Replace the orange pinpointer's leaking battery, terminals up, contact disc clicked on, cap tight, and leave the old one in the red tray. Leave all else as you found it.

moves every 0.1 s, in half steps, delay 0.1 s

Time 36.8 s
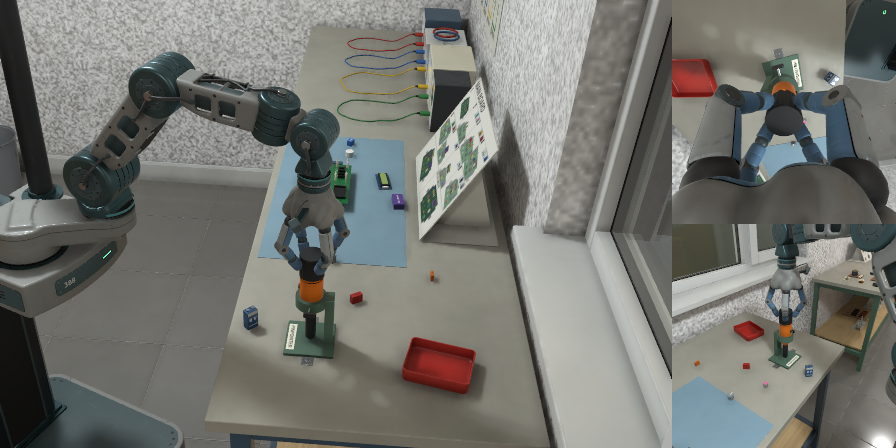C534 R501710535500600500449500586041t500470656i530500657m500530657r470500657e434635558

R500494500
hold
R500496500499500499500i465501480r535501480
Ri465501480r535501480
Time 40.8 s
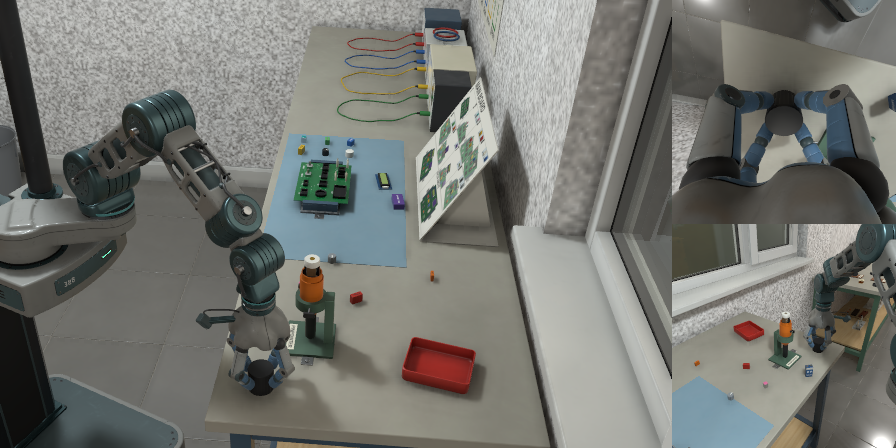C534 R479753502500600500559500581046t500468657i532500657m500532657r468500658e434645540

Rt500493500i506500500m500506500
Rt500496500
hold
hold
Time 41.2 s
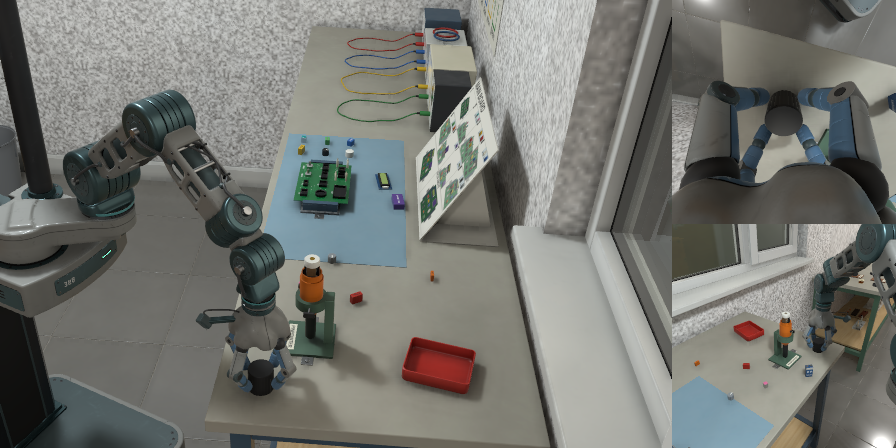C534 R479753502500600500559500581059t500461657i539500657m500539657r461500658e434645540

hold
R500478500
R500452500500502500500t500499500i499500500r502500499
R500430500500514500500t500503499i493500498m500494498r507500498
R500420500501526501500t500503500i498500500m500498500r502500500
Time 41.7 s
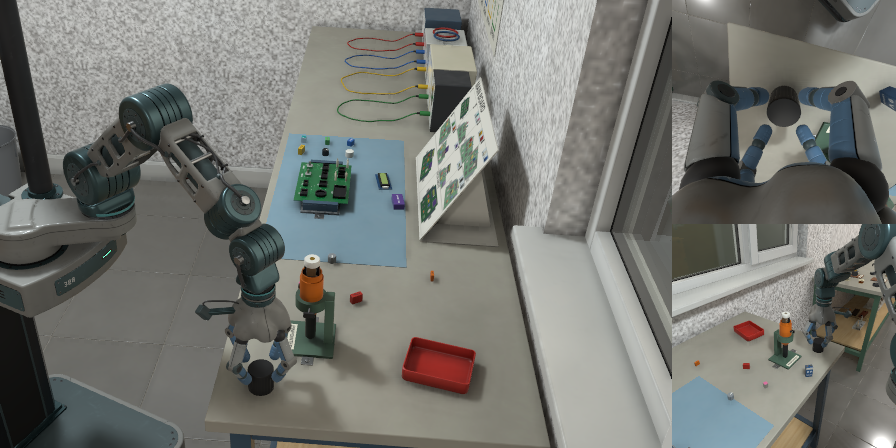C534 R479746502500600500560500580059t500461657i539500657m500539657r462500657e433642541

R500414500501534501500t500506499i491500498m500490498r510500498
R501414499500538500500t500502501i500500501m500499501r500500501
R500414500500538500500t500505499i491500498m500492498r509500498
R501416501501538501500t500501501i501500501m500502501r498500501
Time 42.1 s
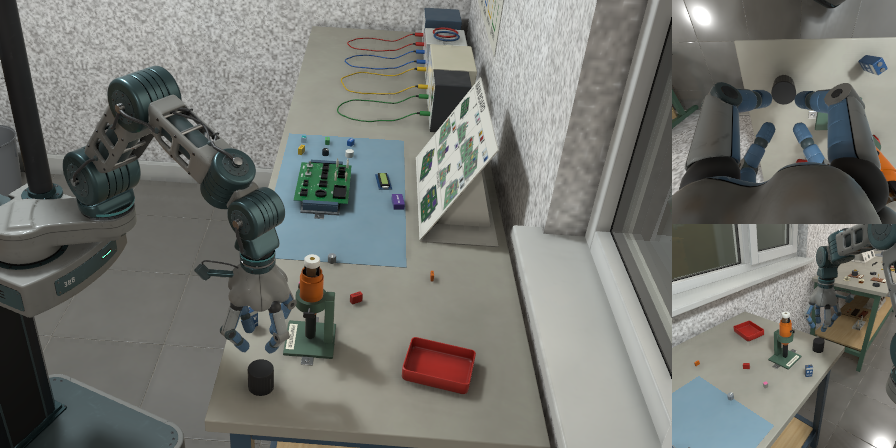C534 R479726502501600499581500559047t500466657i532500656m500532656r468500656e427635546

R506416509501538501500t500503499i495500499m500495499r505500499
R514420517500538500500t500500501i503500501m500502501r497500501
R522428531500536500500t500502499i496500499m500497499r504500499
R532440544501536501500t500501501i501500501m500501501r498500501e508504523
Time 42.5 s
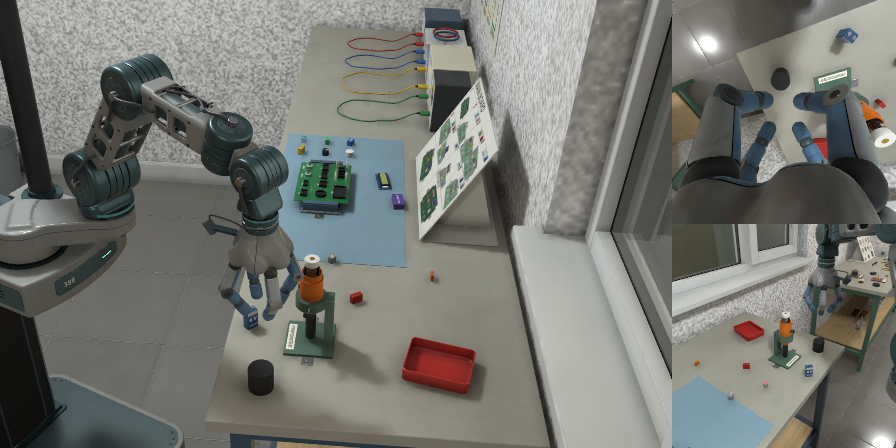C534 R481710505500600499593500537044t500468657i530500656m500530656r470500656e425632548

R540456556501538501500t500503499i494500499m500494499r506500499e514508526
R544472566500538500500t500509497i486500495m500486495r515500495e519508529
R547486569501538499500t500502500i497500500m500498500r503500500
R548494570501538499500t500497502i507500502m500506502r493500502
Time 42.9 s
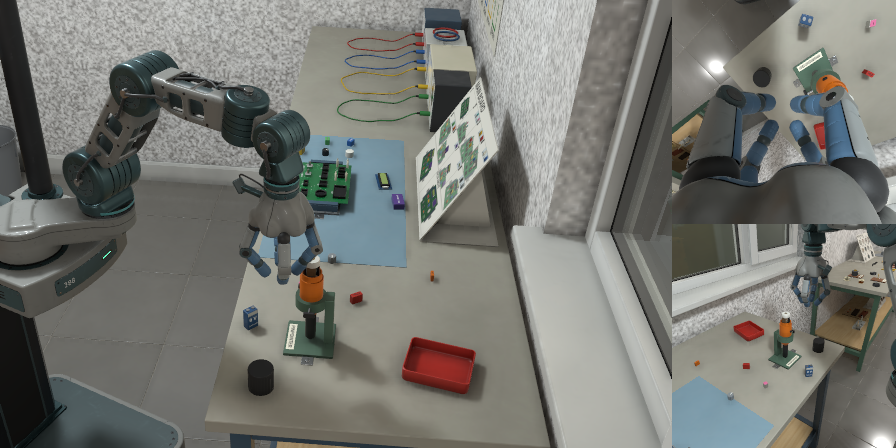C534 R489702517500600499599500510029t500474655i522500654m500522654r479500654e427633554

R546498564500536500500
R541502557500536500500m500506502
R533510546501538499500
R525522534501536499500
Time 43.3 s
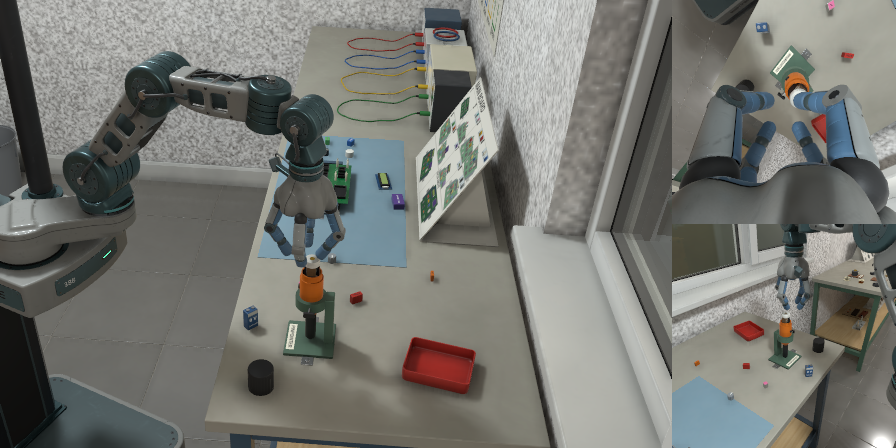C534 R499702531500600500598500483042t500469657i531500657m500530657r470500657e432635559

R514532520500524500500
R507538510500512500500
R501530504
R500516500501502499500
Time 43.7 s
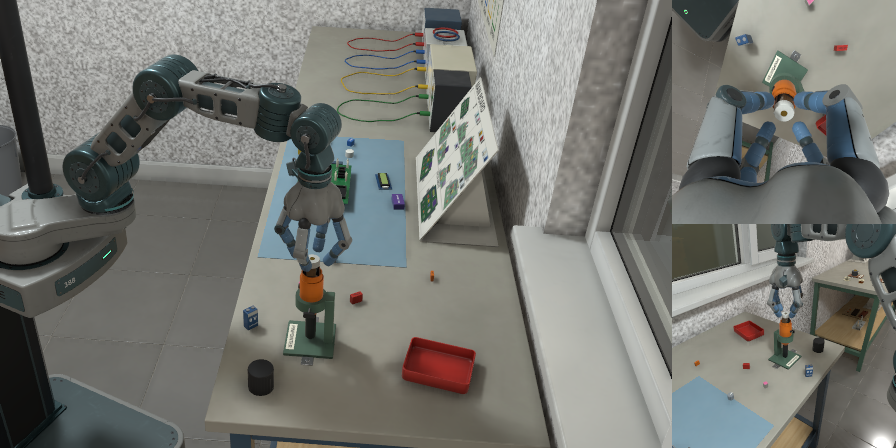C534 R501709535500600500594500467043t500469658i531500657m500531657r469500657e435638562

R499506499
hold
hold
R500500500
hold
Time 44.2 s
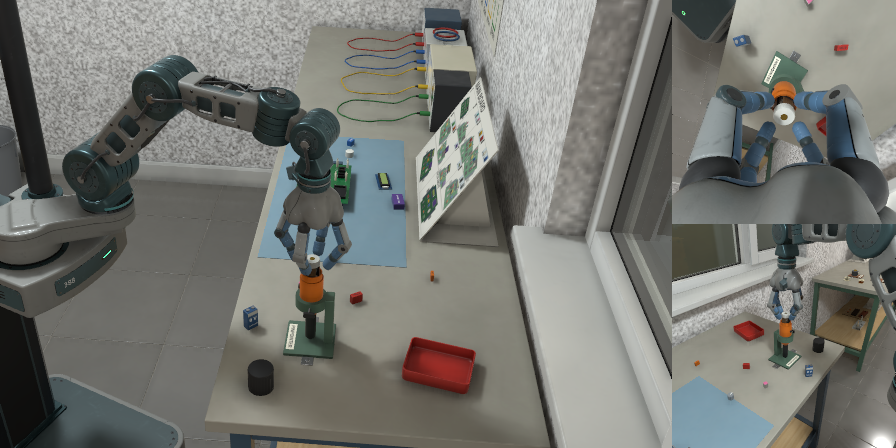C534 R501710535500600500594500467043t500469658i531500657m500531657r469500657e434638561

hold
Rt500511500i489500500m500489500r511500500
hold
Rt500506500i490500500m500493500r507500500
Rr504500500
Rt500508496i491500495m500489495r510500495
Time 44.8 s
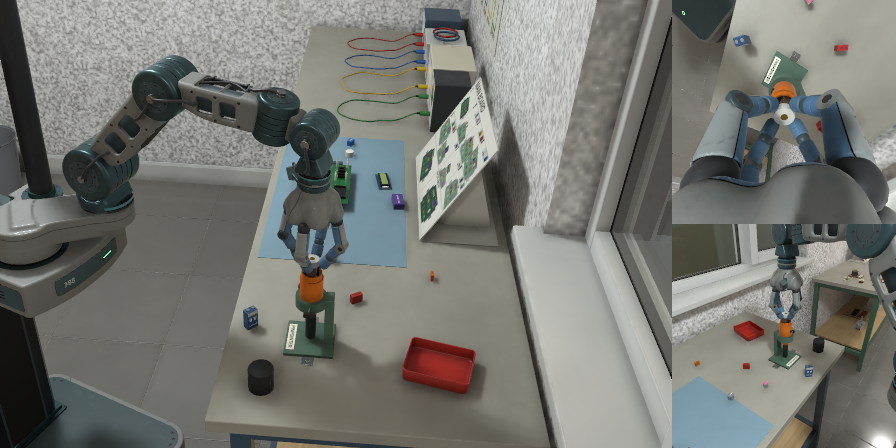C534 R501710535500600500594500467027t500477658i523500658m500523658r477500658e434638561

Rt500515493i481500490m500480490r520500490
Ri482500490
Ri481500490m500480490r519500490
Rt500514493m500480489r520500489
Ri480500489m500479489r521500489
Rt500515493
Ri479500488m500478488r522500488
Rt500515492
R500488500500502500500t500516492i478500488m500477487r523500487
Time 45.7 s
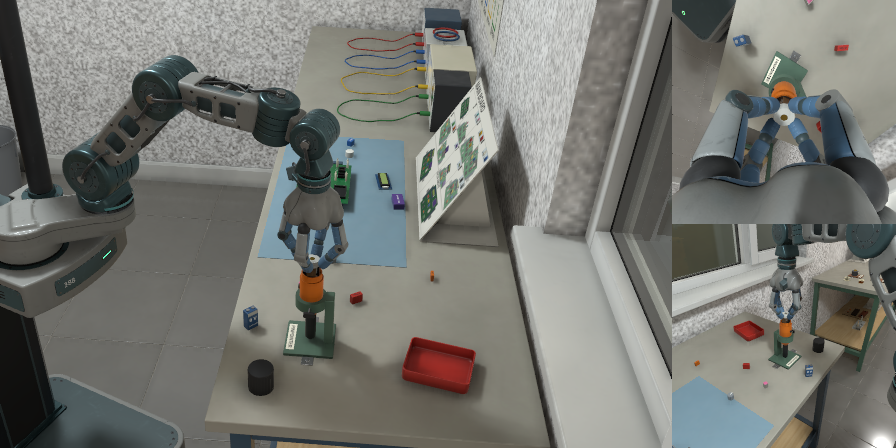C534 R501710535500600500594500467024t500479657i521500657m500522657r479500657e434638561

R499472501500504500500i477500487m500476487
R493462510500512500500m500476486r524500486
R484468527500526500500t500517492i476500487m500475486r525500486
R472478546500536500500t500517491i476500486
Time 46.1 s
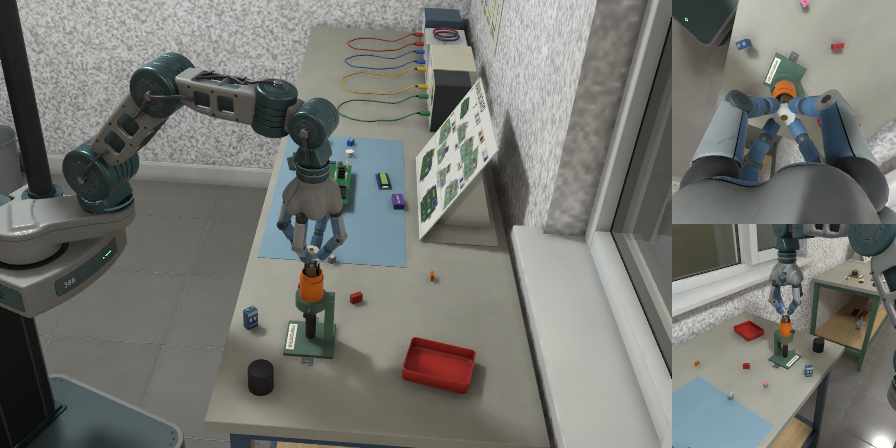C534 R500704536500600500592500460023t500479657i521500657m500521657r479500657e433637562

R462490564500540500500t500519490i473500484m500472483r528500483
R453500576500540500500
R451506584499538501500e449480566
R451518584500538503500e452486563
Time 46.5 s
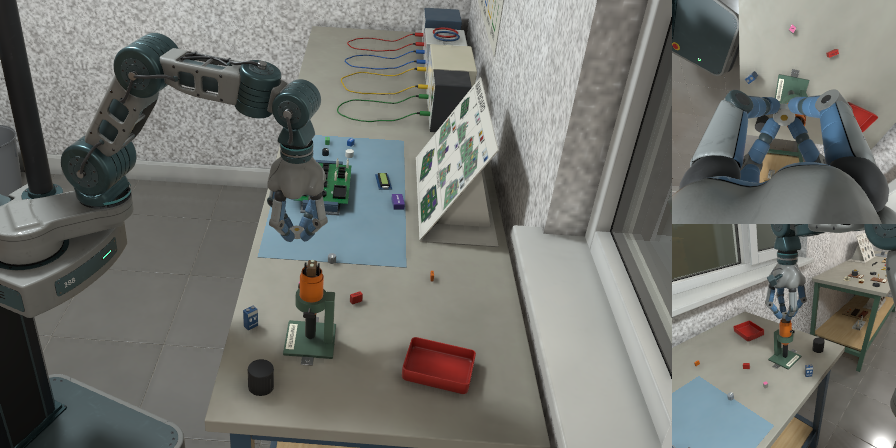C534 R491703553501600500574499433023t500479657i521500657m500521657r479500657e422631575

R453538578501538501500
R461560563500538500500
R471578548500538500500
R483592531500538500500
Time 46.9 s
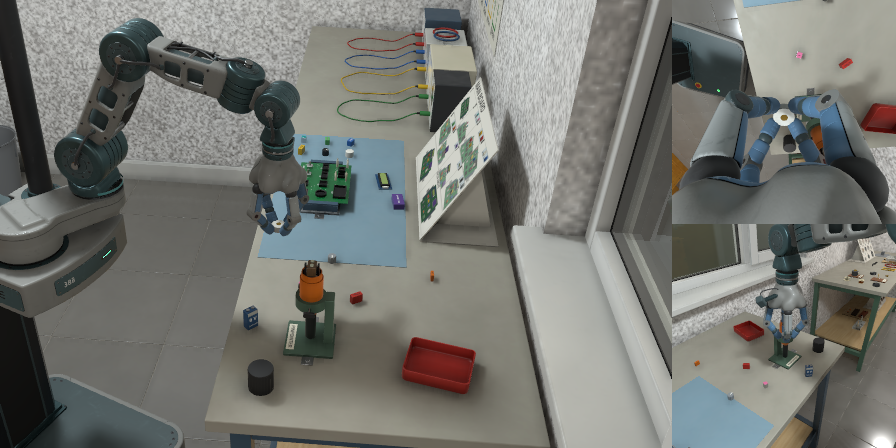C534 R483713566500600500556500417023t500479657i521500657m500521657r479500657e416629583

R493600513500538500500
R497602503500538500500
R500602500500540500500
R500600500500538500500
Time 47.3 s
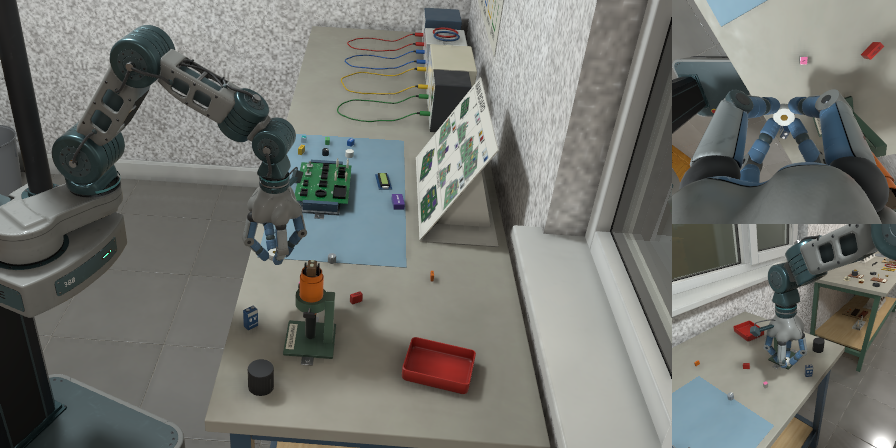C534 R481734568500600500529500404023t500479657i521500657m500521657r479500657e419633584

R500596500501538499500
R500584500500536497500e531538495
R499566499499530499500e521532499
R500544500499520499500
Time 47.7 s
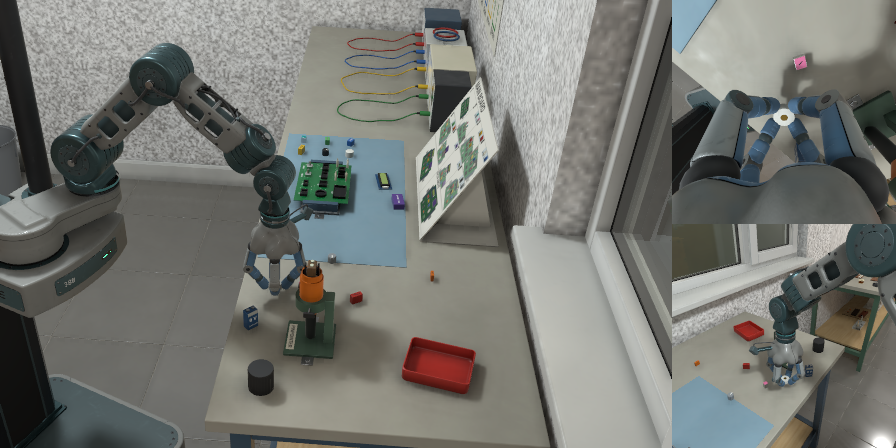C534 R481754569499600500502500400023t500479657i521500657m500521657r479500657e428640582

R501524499501510499500
R501510499t500510496i486500493m500485493r515500493
Rt500499500i501500500m500501500r499500500
R500502500t500498500i502500500m500502500r498500500
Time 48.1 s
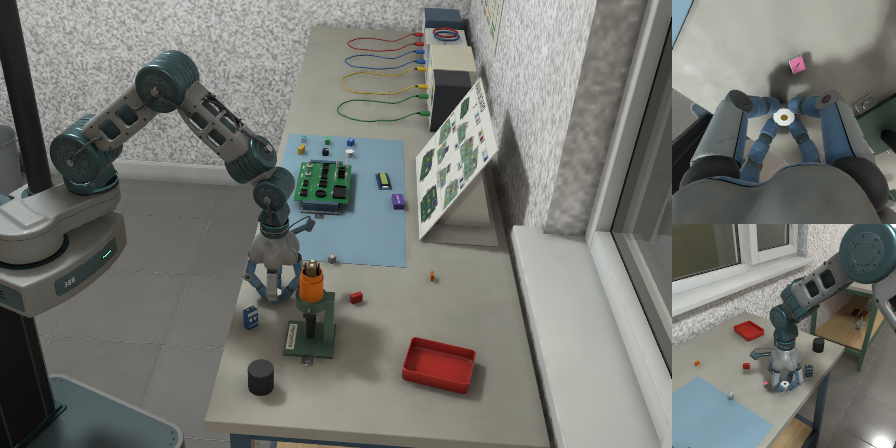C534 R481758568500600500495500400025t500478657i522500657m500522657r478500657e430644581

Rt500496500i504500500m500504500r496500500
Rt500492500i507500500m500508500r492500500
Rt500491500i509500500m500509500r491500500
Rt500491501i509500501m500509501r491500501
